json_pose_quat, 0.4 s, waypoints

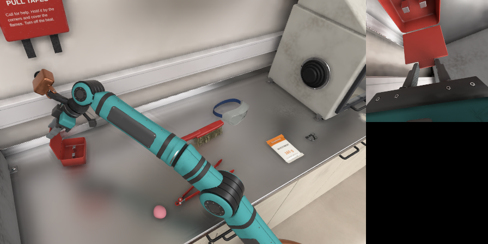R 686 -886 156, 67 -22 -71, 31 95 0, 40. Camera 650 -107 876, -41 -58 -70, -86 51 7
{"arm": {"position": [0.686, -0.886, 0.156], "rotation": [0.378, 0.144, 0.913, -0.061], "gripper": 0.040}}

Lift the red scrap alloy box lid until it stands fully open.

{"arm": {"position": [0.699, -0.890, 0.153], "rotation": [0.380, 0.144, 0.912, -0.062], "gripper": 0.039}}
